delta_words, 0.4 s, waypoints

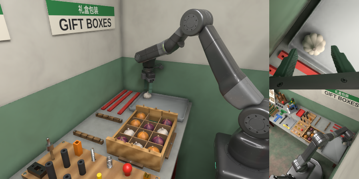R 85 431 990, 0 100 0, 35 0 -94, 62. Base. Camera 499, 0 40 92, 100 0 0

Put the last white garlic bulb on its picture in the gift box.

R left 1 down 37 near 1 B500500500
